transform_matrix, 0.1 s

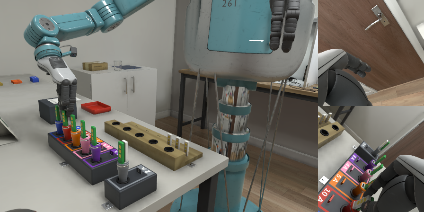R 494 -368 119, 3 3 -100, 44 90 4, 0, tips 11 37 123, 16 56 125, 7 45 63. L 462 93 310, 0 0 -100, -100 0 0, 96, tips 15 12 123, 21 -106 124, 4 -106 125. Base. Camera 947 70 313, -89 -36 -28, -39 92 4
right matrix: -0.896 0.443 0.031 0.494 0.443 0.896 0.032 -0.368 -0.013 0.042 -0.999 0.119; gripper: 0.000; thumb: 0.011 0.037 0.123; index: 0.016 0.056 0.125; middle: 0.007 0.045 0.063
left matrix: 0.000 -1.000 0.000 0.462 -1.000 0.000 -0.001 0.093 0.001 0.000 -1.000 0.310; gripper: 0.096; thumb: 0.015 0.012 0.123; index: 0.021 -0.106 0.124; middle: 0.004 -0.106 0.125
base: 0.000 0.000 0.000

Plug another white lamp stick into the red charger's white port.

right matrix: -0.884 0.466 0.021 0.492 0.467 0.884 0.024 -0.368 -0.007 0.031 -0.999 0.114; thumb: 0.018 0.061 0.113; index: 0.021 0.031 0.113
left matrix: 0.000 -1.000 -0.001 0.464 -1.000 0.000 0.000 0.092 0.000 0.001 -1.000 0.310
